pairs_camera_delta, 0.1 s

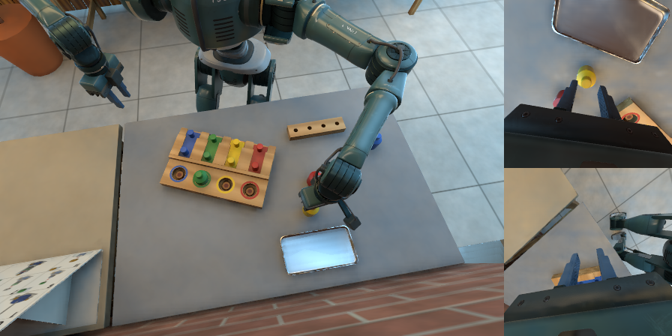R -394 -211 703, 3 38 92, 25 -90 37, 32. L 176 100 646, 1 39 92, -96 26 -10, 38. Base. Camera 728, -3 -39 -92

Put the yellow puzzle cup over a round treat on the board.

R: position x=+0 y=+0 z=+0 | L: position x=+1 y=+2 z=+2 rotation rx=-0.2 ry=+0.1 rz=-0.1 | base forward=+0 left=+0 turn_left=+0.0
